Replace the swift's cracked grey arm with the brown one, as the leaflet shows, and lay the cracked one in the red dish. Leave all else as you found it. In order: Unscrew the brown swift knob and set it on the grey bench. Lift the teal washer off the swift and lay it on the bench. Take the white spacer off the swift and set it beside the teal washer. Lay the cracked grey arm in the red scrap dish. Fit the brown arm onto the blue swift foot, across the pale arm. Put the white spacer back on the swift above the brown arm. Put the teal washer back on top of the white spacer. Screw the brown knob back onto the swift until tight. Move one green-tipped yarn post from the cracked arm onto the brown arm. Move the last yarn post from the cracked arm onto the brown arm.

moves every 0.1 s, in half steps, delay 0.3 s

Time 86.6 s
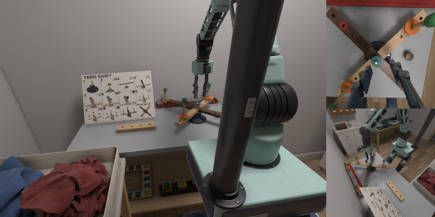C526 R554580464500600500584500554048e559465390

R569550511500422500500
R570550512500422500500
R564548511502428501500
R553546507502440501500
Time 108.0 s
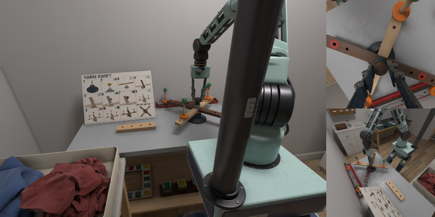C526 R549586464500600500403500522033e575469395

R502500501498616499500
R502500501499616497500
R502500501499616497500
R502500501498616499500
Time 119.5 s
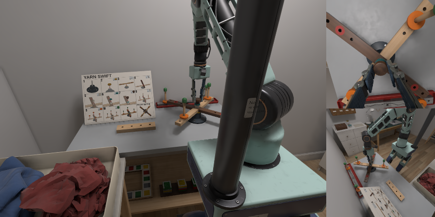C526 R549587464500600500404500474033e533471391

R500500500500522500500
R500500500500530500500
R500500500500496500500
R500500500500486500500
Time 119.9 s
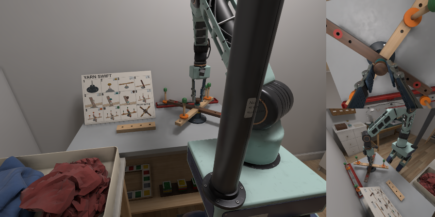C526 R549587464500600500402500482033e532472391

hold
hold
hold
R500500500500498500515
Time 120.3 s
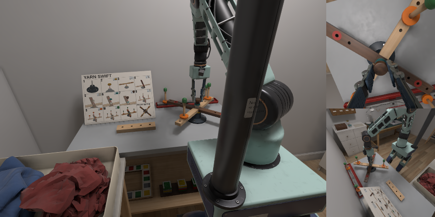C526 R549587464500600500401500483033e533472391

hold
hold
hold
R500498500
R500488500
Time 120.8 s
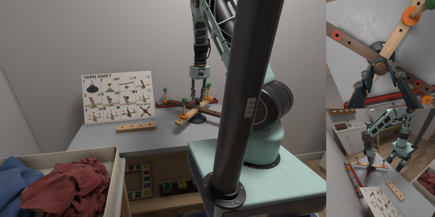C526 R549587464500600500402500482048e533472391

R500476500
R494460504498492499500
R489448511496478499500
R478448524494456498500
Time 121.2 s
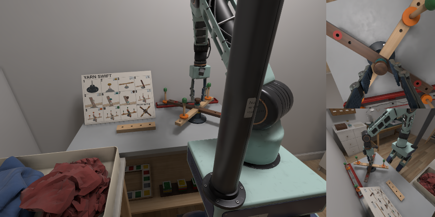C526 R549585464500600500402500482048e533471390

R469456535493436497500
R460466543491424495500
R457472546490422492500
R451480550491422490500
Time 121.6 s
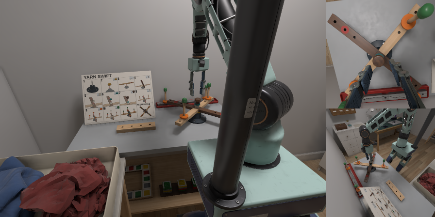C526 R545575467501600497409500459048e534471390

R446486557491422490500
R444496558493422489500
R444506558496422488500
R447512555500422489500
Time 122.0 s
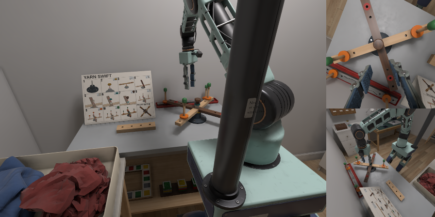C526 R535569478511599493447500415048e531479399

R452512553501422492497
R458510548503420493497
R461512545503420493500
R464510544504422495500
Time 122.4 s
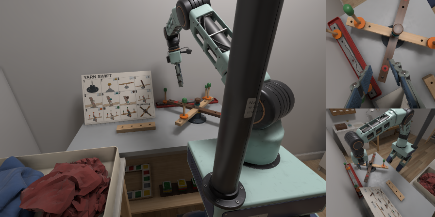C526 R524570490522598500503500400048e526488406

R467508543504422495500
R468508539505422498500
R465508540505422498500
R467508541505420498500
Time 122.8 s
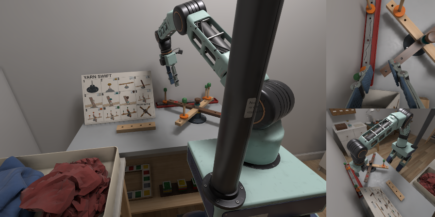C526 R515572500522596516559499420045e525490407

R468510539505420498500
R469510535506424500500
R473510532506432500500
R480512525504450501500
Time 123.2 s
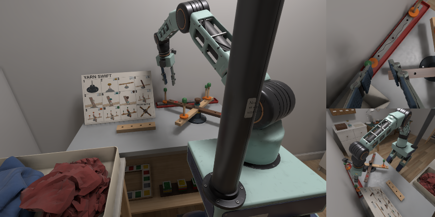C526 R508574509511595529594499467045e529489408

R488516515502468501500
R495518507502484501500
R497518501
R500512500
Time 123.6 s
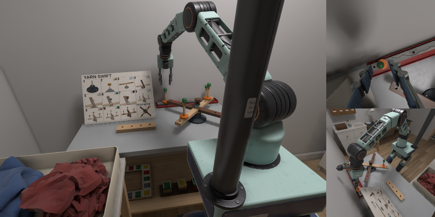C526 R503577515497594534599500510045e535491412

hold
hold
hold
R502512501
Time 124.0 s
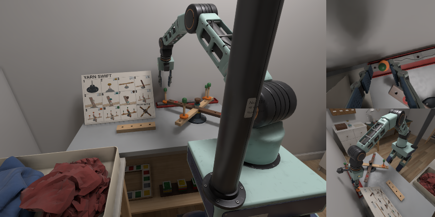C526 R502580516495594534599500515045e535491412

R503524503
R503534503
R501534503500502500500
R500532500
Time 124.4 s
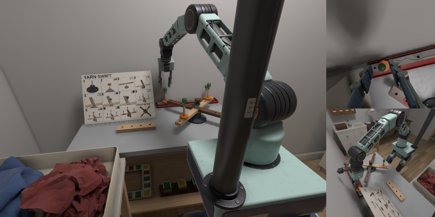C526 R503582516495594534599500515045e535492413

R500526500499502502460
R500514500500500500460
R500504500500498500460
R498500499500498500464
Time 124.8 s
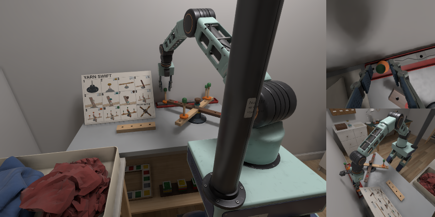C526 R503589516495594534599500513045e534495415

R500500500500500500500
hold
hold
hold
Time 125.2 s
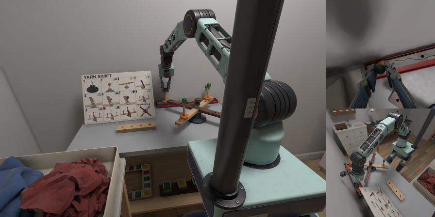C526 R503590516495594534599500514022e534495415

hold
R500486500
R501472498
R503458497
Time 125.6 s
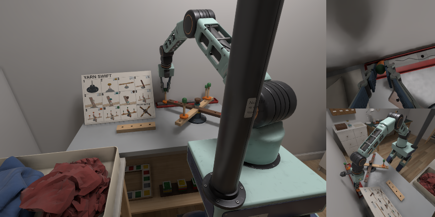C526 R503590516495594534599500514022e534495415

R506450489500504500500
R516438470500516500500
R527428446500526500500
R535434425498534499500
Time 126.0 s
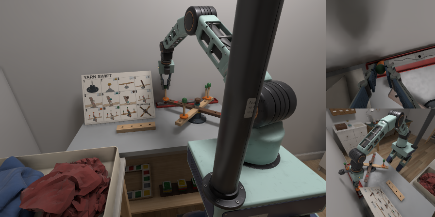C526 R504582515495594534599500513022e535491412

R541448413498538499500
R545468408499530497500
R546484413499520497500
R536502434496512499500
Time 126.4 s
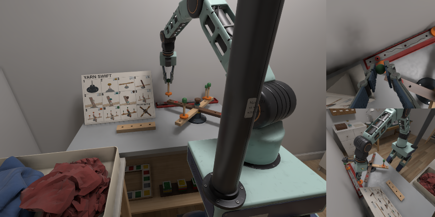C526 R511568500503594535599501490022e536475397

R522512459498506499500
R509520482498502499500
R503520493
R500512500
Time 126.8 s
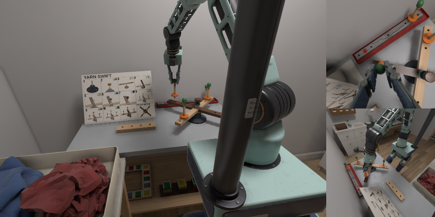C526 R518567486507594534598500480022e538467386

hold
R500500500
hold
hold
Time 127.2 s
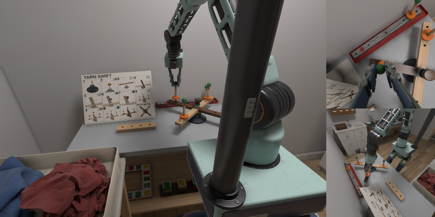C526 R518570485507594533598500480022e538467387

R500502504
R503504508
R503508508
R501508503
R498510499
R498510499
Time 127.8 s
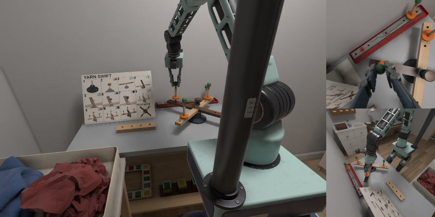C526 R519571486507594533598500480022e538468388

R500512500
R500512500
R500512500
R500512500
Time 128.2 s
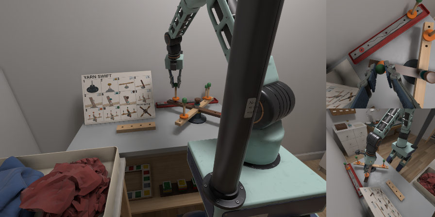C526 R519573486507594533598500480022e537468388

R500512500
R500510500
R500508500
hold
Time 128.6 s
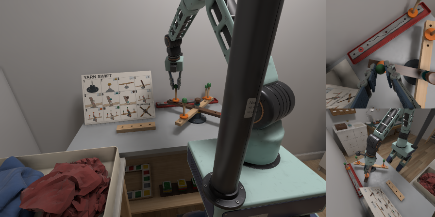C526 R519576486507594533598500480022e537469389

hold
R500500500500500500524
hold
hold
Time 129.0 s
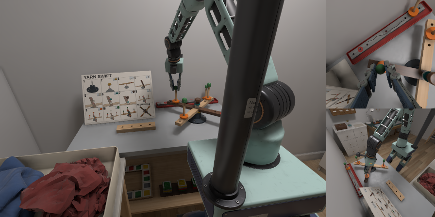C526 R519577486507594533598500480022e537469390

hold
hold
hold
hold
